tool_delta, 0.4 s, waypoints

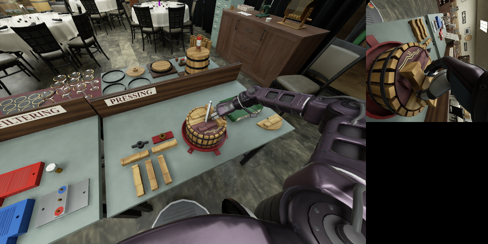R 181 492 430, -19 88 43, -92 0 -40, 46, tips 13 9 105, 20 68 105, 5 68 105, -8 34 55, -18 33 50. Base. Head -14 52. Camera 1446, 0 78 62, 100 0 0

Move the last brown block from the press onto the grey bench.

R504500507500500500487t500506500i500492500m500492500r500500499l500500500 B500500500
